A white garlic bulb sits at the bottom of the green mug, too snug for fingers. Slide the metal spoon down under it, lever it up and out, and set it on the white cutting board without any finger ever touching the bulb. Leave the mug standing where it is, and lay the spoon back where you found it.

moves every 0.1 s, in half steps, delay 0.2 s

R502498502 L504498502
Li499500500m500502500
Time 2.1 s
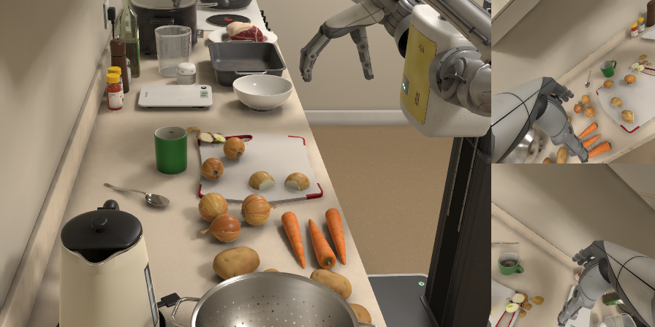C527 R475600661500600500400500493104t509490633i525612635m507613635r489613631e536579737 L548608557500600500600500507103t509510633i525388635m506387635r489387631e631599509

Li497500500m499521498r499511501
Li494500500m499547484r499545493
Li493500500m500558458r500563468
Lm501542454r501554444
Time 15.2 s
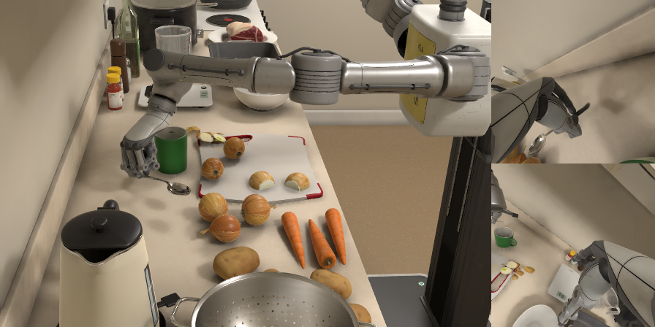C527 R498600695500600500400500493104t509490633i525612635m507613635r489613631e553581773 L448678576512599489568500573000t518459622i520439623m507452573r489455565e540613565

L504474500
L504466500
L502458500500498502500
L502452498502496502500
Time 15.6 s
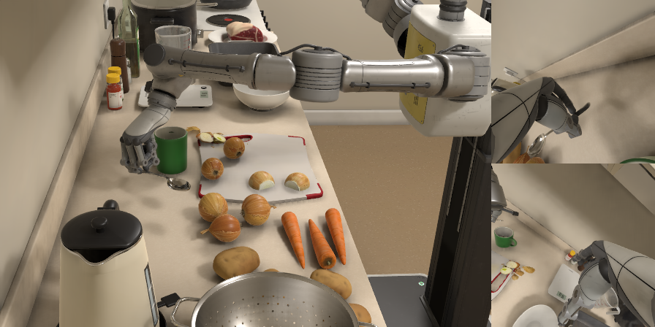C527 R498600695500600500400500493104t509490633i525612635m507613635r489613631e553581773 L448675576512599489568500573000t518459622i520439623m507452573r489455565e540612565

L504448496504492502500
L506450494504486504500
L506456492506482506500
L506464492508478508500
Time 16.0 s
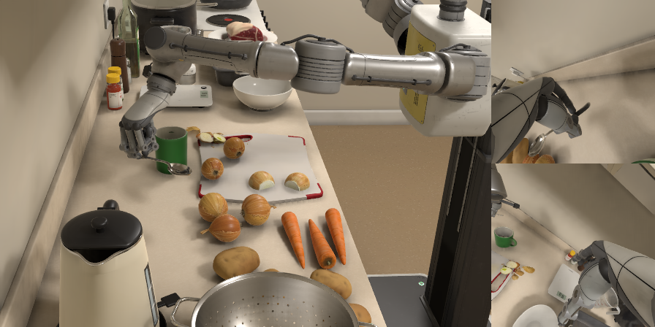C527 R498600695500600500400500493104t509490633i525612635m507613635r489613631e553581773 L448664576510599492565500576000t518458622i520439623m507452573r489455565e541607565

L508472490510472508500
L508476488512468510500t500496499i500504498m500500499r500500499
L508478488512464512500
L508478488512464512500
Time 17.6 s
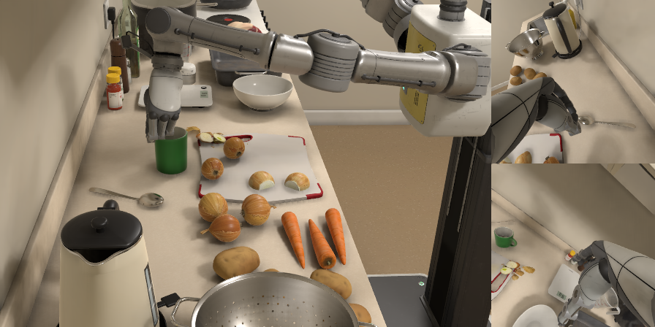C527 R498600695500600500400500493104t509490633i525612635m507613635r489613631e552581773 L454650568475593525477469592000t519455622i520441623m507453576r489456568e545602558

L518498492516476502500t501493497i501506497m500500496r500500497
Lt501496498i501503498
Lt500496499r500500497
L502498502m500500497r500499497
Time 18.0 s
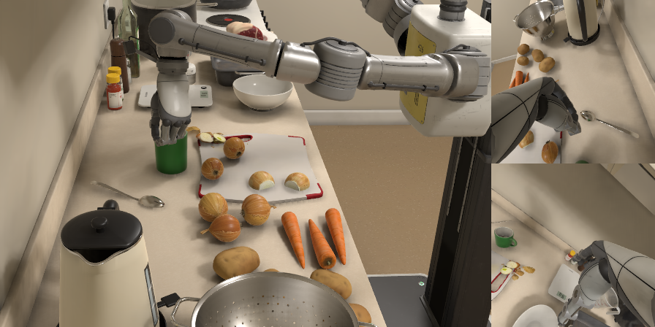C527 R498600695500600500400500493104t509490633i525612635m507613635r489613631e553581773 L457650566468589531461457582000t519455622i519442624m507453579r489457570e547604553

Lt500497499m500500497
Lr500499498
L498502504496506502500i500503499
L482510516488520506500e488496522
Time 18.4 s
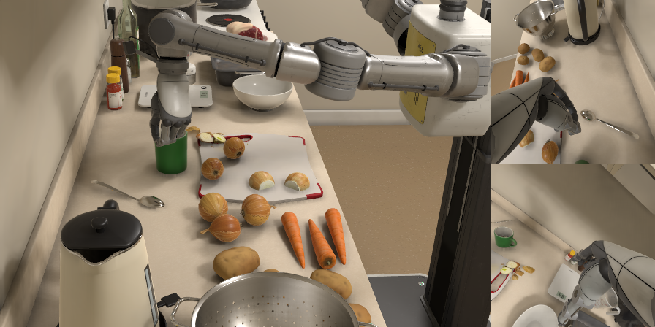C527 R498600695500600500400500493104t509490633i525612635m507613635r489613631e552581773 L457650566468589532461457581000t519454622i520442624m507453574r489456566e547605553

L464522530478540508500t500498499i500502499e482490536
L451530539468556510500e477484546
L445532541458566509500e479486550
L450528537454570507500e479482552
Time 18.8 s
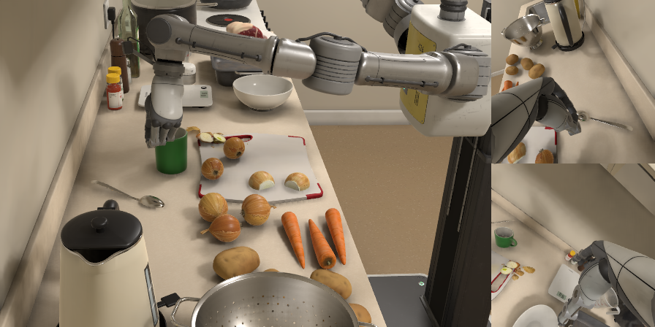C527 R498600695500600500400500493104t509490633i525612635m507613635r489613631e552581773 L451654570471591528480466592000t519455622i519442624m507453573r489456565e546603556

L458524529458564505500e483482546
L470516522464552504500e488486538
L482510512476536502500e490492528
L492502506488518500500e494500518
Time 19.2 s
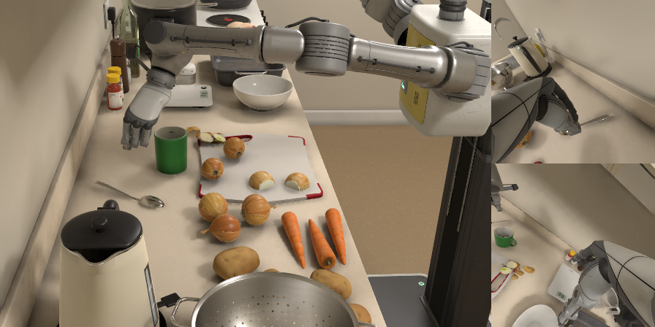C527 R498600695500600500400500493104t509490633i525612635m507613635r489613631e552581773 L441660576477597511527496596000t519455622i520442624m507453573r489456565e543599565

hold
hold
L494506498
L482514498t500501499i500499499m500500501r500500501
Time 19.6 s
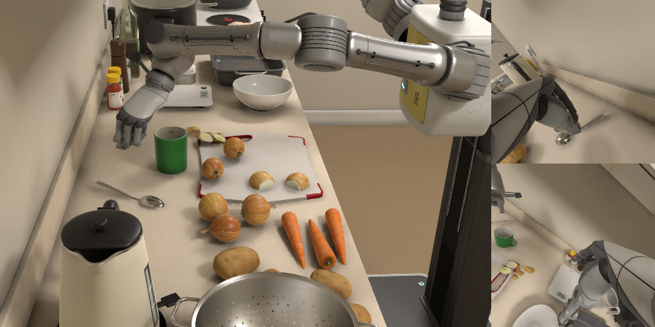C527 R498600695500600500400500493104t509490633i525612635m507613635r489613631e552581773 L439661577478597506538503592000t519455622i520442624m507453573r489456565e542597568

L472528496500500502500t498508500i499492500m500500502r500501503
L466540498t497515500i498486500m500500506r500501505
L468550498t497515500i498487500m500500506r500501505
L476554498i499492500m500501504
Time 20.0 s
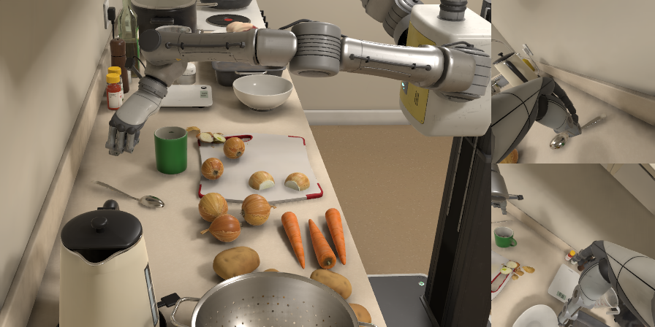C527 R498600695500600500400500493104t509490633i525612635m507613635r489613631e553581773 L434666576478597506538503592000t518459622i519438624m507453575r489456567e539601572

L488548498t500504500m500500502
L498538498
L504522498
L506512498t500499500i500501500
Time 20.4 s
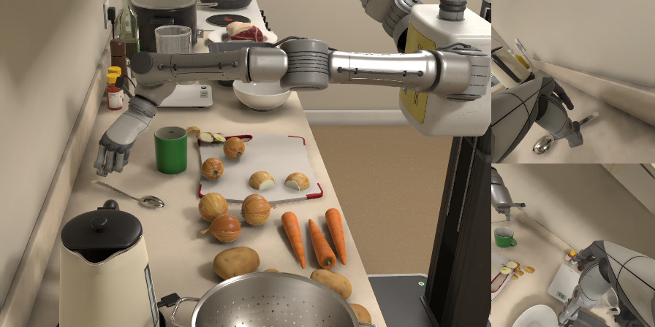C527 R498600695500600500400500493104t509490633i525612635m507613635r489613631e552581773 L429677576478597506538503592015t516471622i518427624m507453580r489457571e535612578

L504504500
L504500500
Li500501500
hold
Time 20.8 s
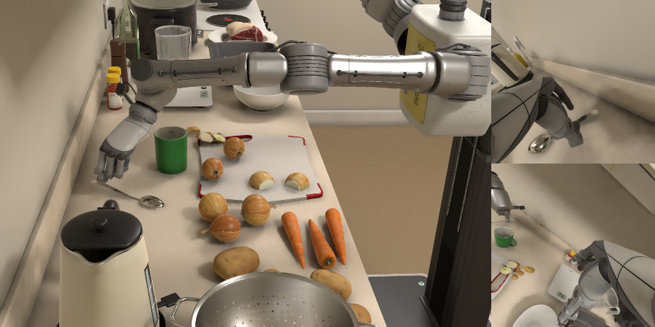C527 R498600695500600500400500493104t509490633i525612635m507613635r489613631e553581773 L429680576477597506538504592014t516471622i518428624m507453581r489457571e535614579

L504498500t500499500i500502500
L504504500502500502500
L504510500t500494499i501507498m500500498r500499498
L504516498500498500500t500498500i500502500m499500500r501500500
L504520498500498500500t500495499i501505498m500500499r500500499
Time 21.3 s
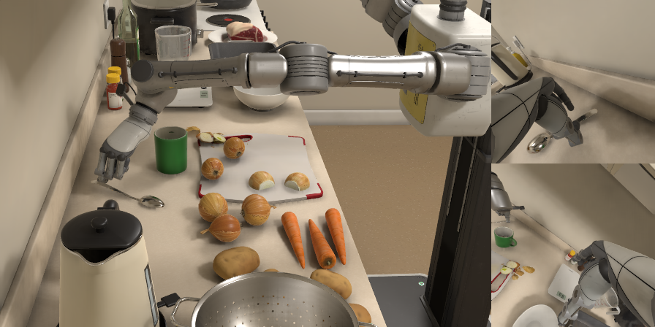C527 R498600695500600500400500493104t509490633i525612635m507613635r489613631e553581773 L429681576476597506538503592012t516470622i518429624m507453581r489457571e535614578

L504518500t500501501i500498501m500500501r500500501
L504514500
L504508500
L506506500t500501500
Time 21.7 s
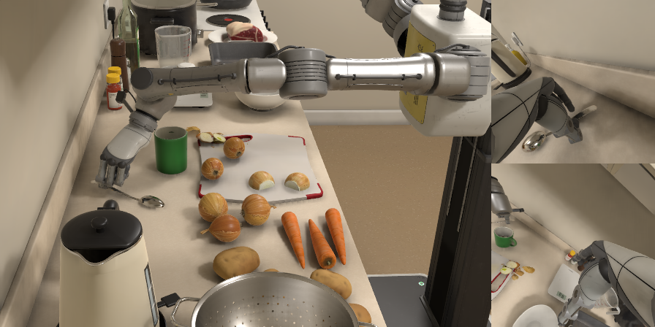C527 R498600695500600500400500493104t509490633i525612635m507613635r489613631e553581773 L429685576477597506538503593007t517466622i519432623m507453580r489457571e535617579

hold
hold
hold
Lt501496500i500503500
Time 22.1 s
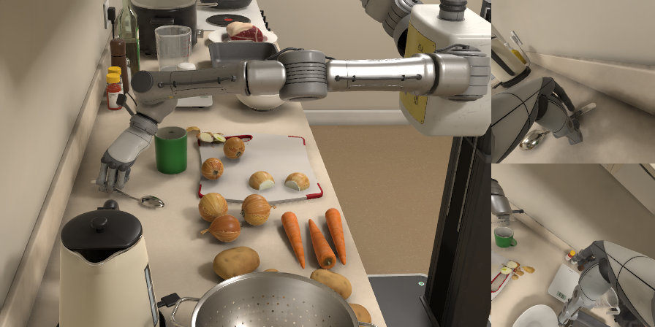C527 R498600695500600500400500493104t509490633i525612635m507613635r489613631e553581773 L429686576477597506538503593009t517468622i518431624m507453580r489456571e535618579

Lt501495500i500505500
Lt501495500i500505500
Lt501495500i501505500
Lt501495500i501505500
Lt501495500i501505500
Lt501495500i500505500
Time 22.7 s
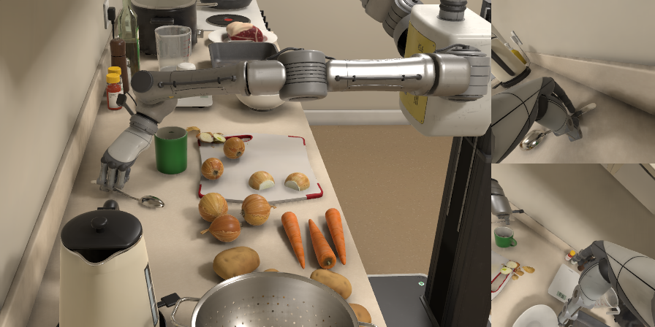C527 R498600695500600500400500493104t509490633i525612635m507613635r489613631e553581773 L429686576477597506538503593001t518462622i519436624m507453580r489456571e535618579

Lt500499500i500501500
Lt501494497i501506496m500500499r500500499
Lt501489495i502512493m500500497r500500497
Lt502484493i503516490m500500496
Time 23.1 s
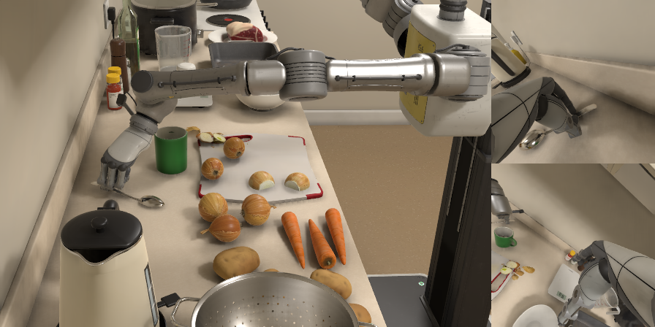C527 R498600695500600500400500493104t509490633i525612635m507613635r489613631e553581773 L429686576477597506538503593000t518459623i519439625m507453580r489456571e535618579

Lt501484493r500500497
Lt501484493m500500497r500500497
Lt502484493m500500497r500500497
Lt502484493m500500497r500500497
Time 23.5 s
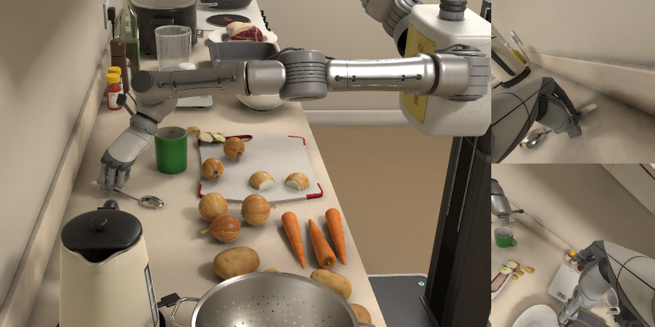C527 R498600695500600500400500493104t509490633i525612635m507613635r489613631e553581773 L429686576477597506538503593000t518459622i519439624m507453577r489456568e535618579

Lt502484493m500500497r500499497
Lt502484493m500500497r500499497
Lt502484493i503517490m500500497r500499497
Lt502484493m500500497
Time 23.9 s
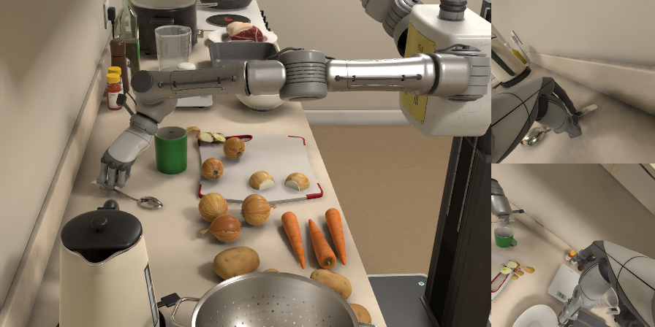C527 R498600695500600500400500493104t509490633i525612635m507613635r489613631e553581773 L429686576477597506538503593000t518459622i520439624m507453573r489456564e535618579

Lt501484493m500499497r500499498
L504496500t502484493
L504492500t502484493m500499499r500498499
L504486500t502484493m500499499
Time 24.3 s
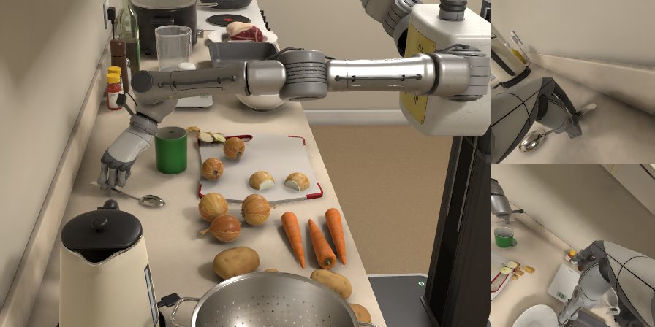C527 R498600695500600500400500493104t509490633i525612635m507613635r489613631e553581773 L429686576477597506538503593000t518459623i519439624m507453569r489455561e535618579

L504482498t502484493
L504476500t501484493
L504472500t501484493
L504470500t501484493
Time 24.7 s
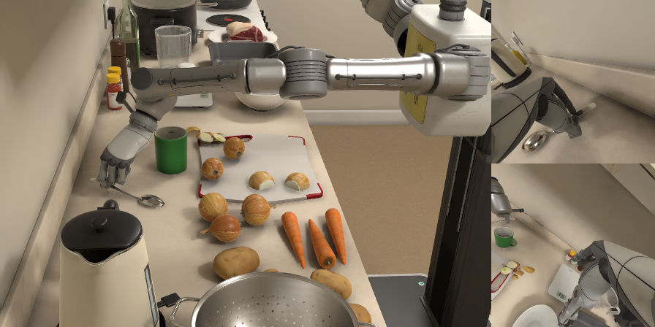C527 R498600695500600500400500493104t509490633i525612635m507613635r489613631e553581773 L429684576476597506538503593000t518459623i519439624m507451568r489453560e535616579

L504470500t501487494i502511494
L504470500t501487494
L506472498t501487494
L506480498t501487495
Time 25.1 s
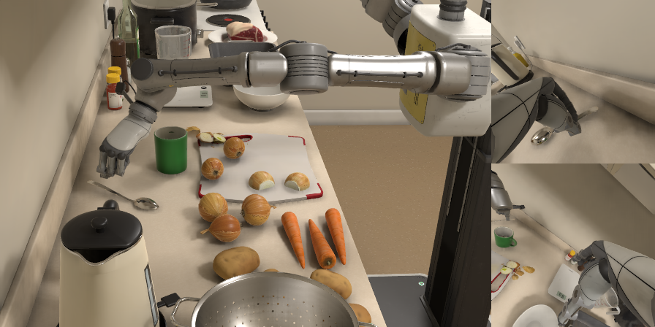C527 R498600695500600500400500493104t509490633i525612635m507613635r489613631e553581773 L429678576476597506538503593000t519455621i520444621m507451567r489453560e535613579

L504490500t501488495
Lt501488495
Lt500493497i497507497m500499498r500499498
Lt500499500i496500500m500499497
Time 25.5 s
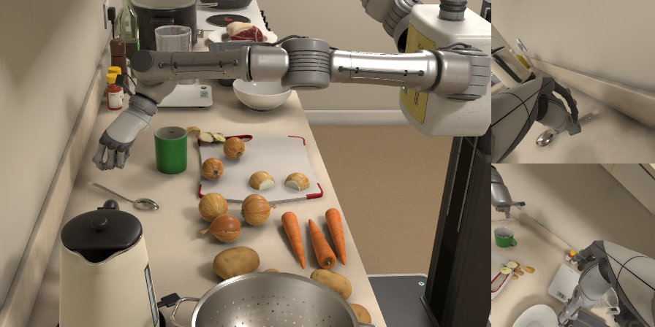C527 R498600695500600500400500493104t509490633i525612635m507613635r489613631e553581773 L429674576476597506538503593000t519454621i524445622m507451567r489453560e536611578

Lt500501501i497499501m500500498
Lt498509506i498486509m499505510r500503503
Lt494527513i499466514m498497543r500508525
Lt491547511i502455511m498464564r499485562
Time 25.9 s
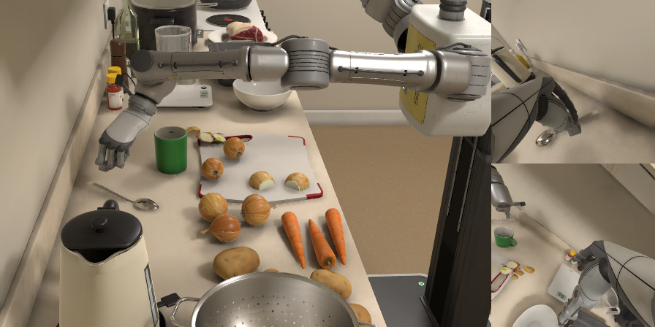C527 R498600695500600500400500493104t509490633i525612635m507613635r489613631e553581773 L429675576477597506538503593000t519456622i520443623m507451565r489452559e536611578

Lt492544505i506460502m501435556r499440568
Li503481499m504440529r499433545
Lt498513498i503493499m500467506r501453512
Li501497499m500488499r501484499
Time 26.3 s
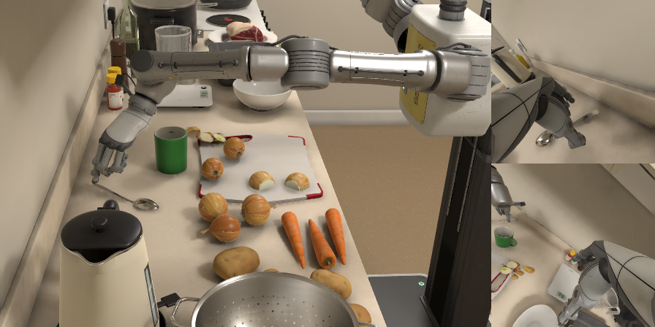C527 R498600695500600500400500493104t509490633i525612635m507613635r489613631e553581773 L429675576477597506538503593071t511498636i522397637m506423630r488441620e536611578

Li501497499m499495499r501489499
Lt501496500i500503500m499504499r500501499
L502498498500500502500t501491501i500506500m500509500r500508499
L500498498500502504500t502489500i500508499m500512500
